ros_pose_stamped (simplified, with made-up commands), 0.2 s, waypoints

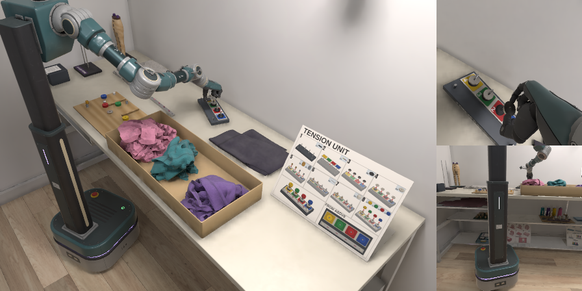R 496 -513 889, 5 -3 -100, 87 -48 6, 14, tips 17 26 107, 17 67 107, 6 45 63, -10 43 56, -22 42 51. Base. Camera -909 -1329 1827, 70 39 -60, 49 -87 0
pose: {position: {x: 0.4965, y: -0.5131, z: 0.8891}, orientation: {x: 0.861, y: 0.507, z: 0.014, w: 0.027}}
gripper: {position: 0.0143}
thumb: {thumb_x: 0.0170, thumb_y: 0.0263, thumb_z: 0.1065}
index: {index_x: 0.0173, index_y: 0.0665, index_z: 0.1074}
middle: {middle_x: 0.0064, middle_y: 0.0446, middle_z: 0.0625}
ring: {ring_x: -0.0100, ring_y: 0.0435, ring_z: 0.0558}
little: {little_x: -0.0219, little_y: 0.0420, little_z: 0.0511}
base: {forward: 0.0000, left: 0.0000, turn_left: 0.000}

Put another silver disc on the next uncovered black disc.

pose: {position: {x: 0.5097, y: -0.5303, z: 0.8795}, orientation: {x: 0.860, y: 0.508, z: 0.016, w: 0.032}}
gripper: {position: 0.0000}
thumb: {thumb_x: 0.0178, thumb_y: 0.0320, thumb_z: 0.1036}
index: {index_x: 0.0184, index_y: 0.0593, index_z: 0.1049}
middle: {middle_x: 0.0064, middle_y: 0.0447, middle_z: 0.0624}
ring: {ring_x: -0.0103, ring_y: 0.0429, ring_z: 0.0558}
little: {little_x: -0.0214, little_y: 0.0417, little_z: 0.0511}
